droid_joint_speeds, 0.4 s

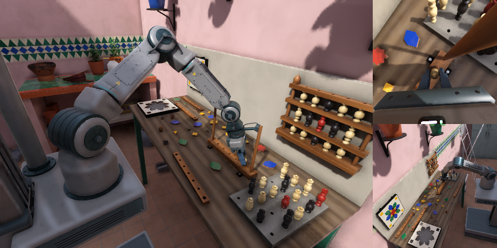R joints -28 57 -47 105 56 26 7, 602 -122 52, 20 -29 -94, -83 -56 0, 21. Torso joints 557. Base. Camera 48 -505 564, 50 73 -48, 83 -56 1

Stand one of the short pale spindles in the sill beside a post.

[0.02, 0.02, 0.03, -0.01, 0.02, -0.02, -0.01, 1.00, 0.000, 0.000, 0.000, 0.000]
